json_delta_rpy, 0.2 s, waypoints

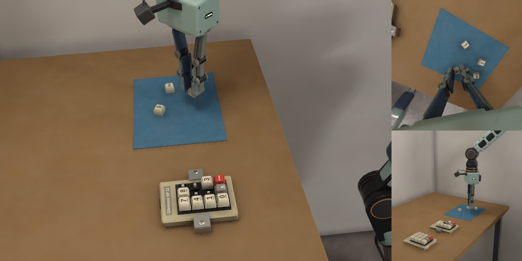R 568 -62 61, 0 1 -100, 68 -73 -1, 15. Base. Camera 592 695 590, -3 -76 -65, -100 7 -4

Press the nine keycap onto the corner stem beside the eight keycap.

{"arm": {"position": {"x": 6.7, "y": 44.5, "z": 10.0}, "rotation": {"roll": -0.5, "pitch": 0.5, "yaw": -25.5}, "grip": 0.08}, "base": {"forward": -0.1, "left": 0.0, "turn_left": 0.0}}
